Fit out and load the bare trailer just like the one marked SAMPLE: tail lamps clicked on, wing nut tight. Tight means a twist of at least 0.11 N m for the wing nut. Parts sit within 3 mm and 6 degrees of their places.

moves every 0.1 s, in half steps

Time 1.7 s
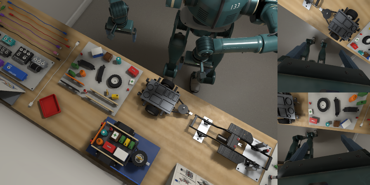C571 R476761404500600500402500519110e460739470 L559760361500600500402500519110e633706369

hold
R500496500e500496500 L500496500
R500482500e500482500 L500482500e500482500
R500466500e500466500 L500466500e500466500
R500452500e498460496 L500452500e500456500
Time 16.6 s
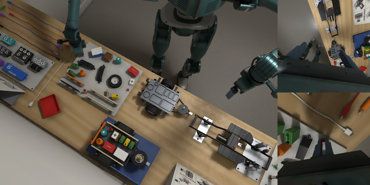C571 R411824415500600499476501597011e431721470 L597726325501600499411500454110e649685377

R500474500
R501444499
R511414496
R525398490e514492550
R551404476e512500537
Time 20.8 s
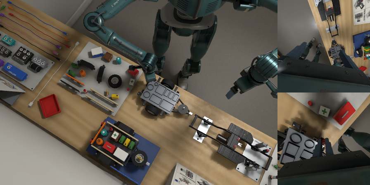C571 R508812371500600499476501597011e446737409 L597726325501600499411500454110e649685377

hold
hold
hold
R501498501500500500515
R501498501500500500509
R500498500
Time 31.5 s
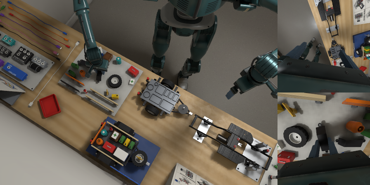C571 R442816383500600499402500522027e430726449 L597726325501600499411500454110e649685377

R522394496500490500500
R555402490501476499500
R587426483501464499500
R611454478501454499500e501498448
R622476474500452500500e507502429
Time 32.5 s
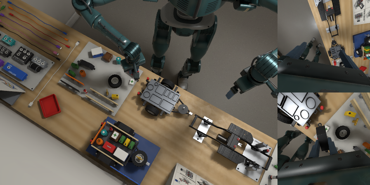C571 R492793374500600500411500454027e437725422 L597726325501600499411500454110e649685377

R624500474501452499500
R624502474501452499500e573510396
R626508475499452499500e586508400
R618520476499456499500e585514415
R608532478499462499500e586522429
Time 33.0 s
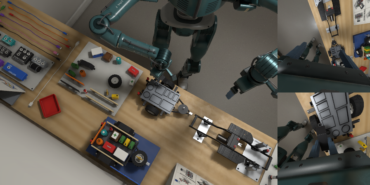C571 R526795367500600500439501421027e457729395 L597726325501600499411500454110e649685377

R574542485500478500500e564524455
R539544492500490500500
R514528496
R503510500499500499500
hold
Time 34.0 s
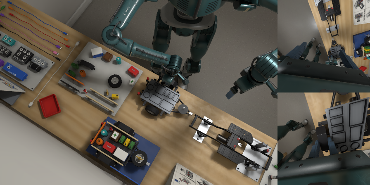C571 R536805365501600500448501415027e467734389 L597726325501600499411500454110e649685377

hold
hold
R500506500
R500514500501500499500
R500518500
R500516500
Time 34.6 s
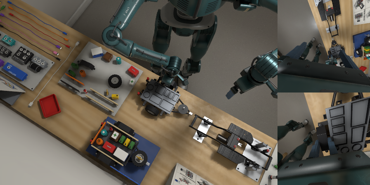C571 R536808365501600501448501415027e467736390 L597726325501600499411500454110e649685377

R500510500
hold
hold
R500502500500500500514
R500502500500500500509
hold
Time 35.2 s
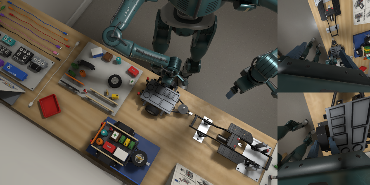C571 R536809365501600501448501415037e467737390 L597726325501600499411500454110e649685377

hold
hold
hold
hold
hold
hold
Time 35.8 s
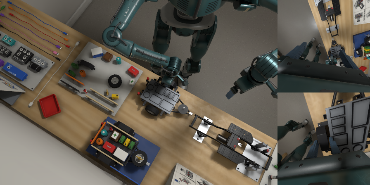C571 R536809365501600501448501415036e467737390 L597726325501600499411500454110e649685377

R496476502
R489454504500500500506
R455448511
R421456523500498500500
R393468531e414468571
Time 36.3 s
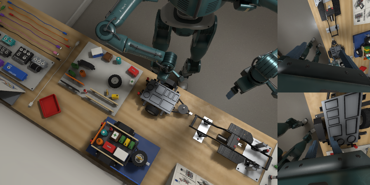C571 R527799368501600500448501414042e458731395 L597726325500600499411500454110e649685377

R382482534500498500500
R376494535501496501500
R375500536501496501500
R375500536
R376502535500496500500
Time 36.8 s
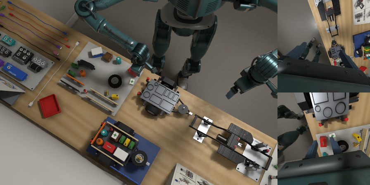C571 R495797377501600500451501413042e437726422 L597726325500600499411500454110e649685377

R376502535
R376500535501496501500
R376500535
R375500536
R375500536499496501500
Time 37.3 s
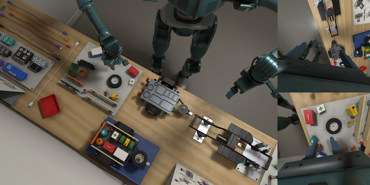C571 R461797386501600500453501412042e430723451 L597726325500600499411500454110e649685377

R376502535
R375506533500496500500
R377514533
R387532531
R401548527500498503500
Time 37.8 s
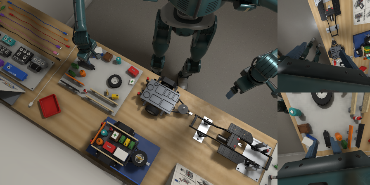C571 R429800395501600500455500411042e431721466 L597726325500600499411500454110e649685377

R435556520
R468552509
R490532502
R499510499500498500500
R501500499
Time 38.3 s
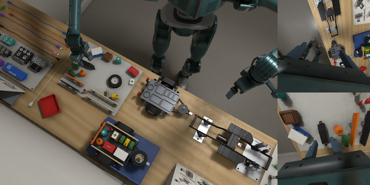C571 R420810398500600500457500410042e430722464 L597726325500600499411500454110e649685377

hold
hold
hold
R501500499
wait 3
R501526501
R501550501
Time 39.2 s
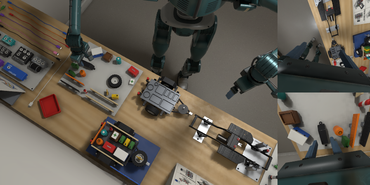C571 R420812397500600500457500410042e430722463 L597726325500600499411500454110e649685377

R500556500
R500544500
R501524501
R500508500
hold
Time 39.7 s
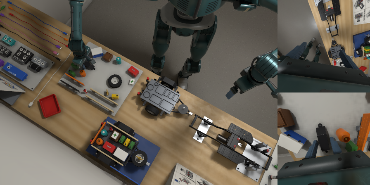C571 R420821397500600500457500410042e430724458 L597726325501600499411500454110e649685377

R499500501500500500460
R500500500500500500460
R500500500500500500460
hold
hold
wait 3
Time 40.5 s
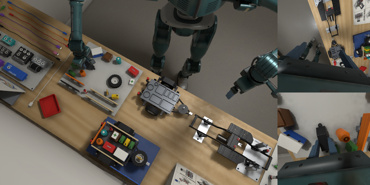C571 R420821397500600500457500410027e430724458 L597726325501600499411500454110e649685377

R500474500
R500446500
R507414495
R516398488500502500500
R541404469
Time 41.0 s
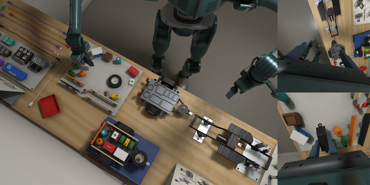C571 R421805396500600499456499410027e430721465 L597726325501600499411500454110e649685377

R565424451
R584450435501502501500
R592472429
R599488427500504500500
R599496427
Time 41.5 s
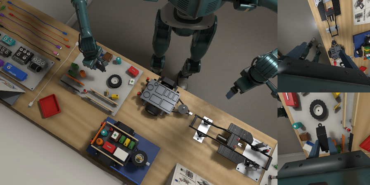C571 R443793380499600500454500411027e430723453 L597726325501600499411500454110e649685377

R600500426500502497500e509512402
R599500424500502497500e516508400
R599500424499504499500e524510401
R600500426e533512396
R600500426500504500500
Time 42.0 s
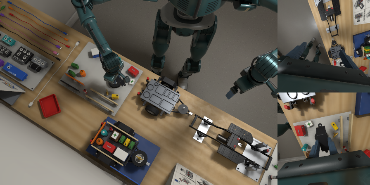C571 R469793361501600500452501412027e435726426 L597726325501600499411500454110e649685377

R599500424
R597500426497502500500
R599500427497502500500
R600502426499504499500
R597508426
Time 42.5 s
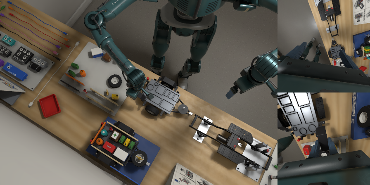C571 R496793341501600500449501414027e451730401 L597726325501600499411500454110e649685377

R591522431e586512427
R582534437499502501500e587516438
R557544457e564518461
R528544477
R507526493
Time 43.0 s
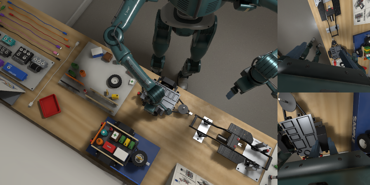C571 R514802328501600500448501415027e470734387 L597726325501600499411500454110e649685377

R500510500499500499500
hold
hold
R500508500
R499516501
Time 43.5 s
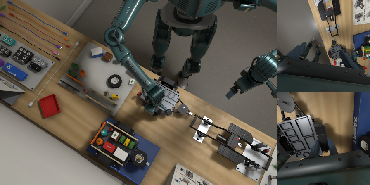C571 R514804328501600500448500415027e470735388 L597726325500600499411500454110e649685377

hold
hold
R499500499
hold
R500502500
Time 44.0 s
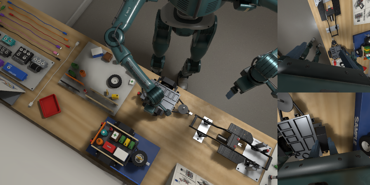C571 R514805328501600500448500415027e470736388 L597726325501600499411500454110e649685377

R501508501501500501500
R500514500
R499516501
R499516501
R500510500
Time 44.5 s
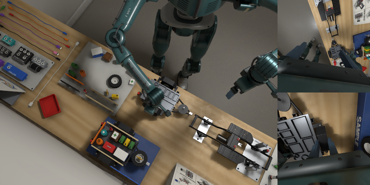C571 R514809328501600500448501415027e471738388 L597726325501600499411500454110e649685377

hold
hold
hold
R500502500500500500514
R500502500500500500509
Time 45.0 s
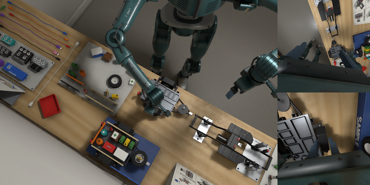C571 R514809328501600500448501415037e471738388 L597726325501600499411500454110e649685377

hold
hold
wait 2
R496476502
R486454504500500500484
R454446516
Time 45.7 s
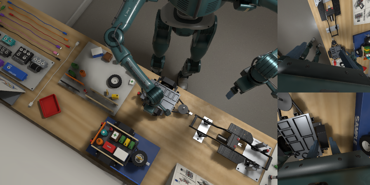C571 R513804328501600500448500415035e469736388 L597726325500600499411500454110e649685377

R418454529
R390468537e420472555
R379484543
R374494546
R374500546
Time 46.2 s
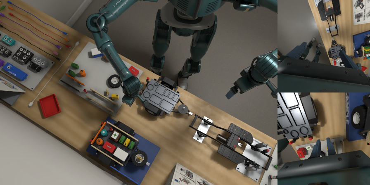C571 R485797338501600500448500415020e450730403 L597726325500600499411500454110e649685377

R375502545
R375502545
R374506543e460490566
R377514543e468490560
R385534540
